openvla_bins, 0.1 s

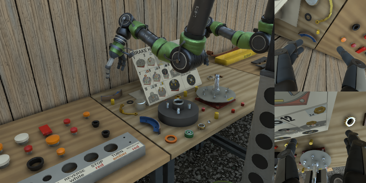R 352 -156 1445, 5 90 43, 88 -24 42, 126, tips 0 -75 146, 12 74 147, -12 74 147. L -110 -99 1187, -16 80 57, -50 43 -75, 90, tips 0 54 146, 12 -53 147, -12 -53 147. Base. Camera 618, -5 -90 -43

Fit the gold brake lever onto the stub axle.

128 128 128 128 128 128 255 128 128 128 128 128 128 128 128 128 128 130 127 146 103 118 143 128 125 128 128 131 128 128 131 128 128 128 128
